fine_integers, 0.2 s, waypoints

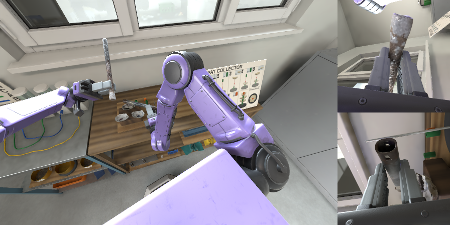R 510 -126 120, 99 -13 0, 0 -2 -100, 21. L 533 -1 319, -41 -89 23, 31 -37 -88, 17. Camera 115 -36 621, 51 -29 -81, -48 -87 0
51022,-12559,12016,-11572,12908,-13161,2140,53252,-123,31946,8287,17598,-24483,1674

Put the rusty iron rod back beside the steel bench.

50990,-12650,11696,-11544,12874,-13132,0,53186,-222,32082,8388,17538,-24457,0
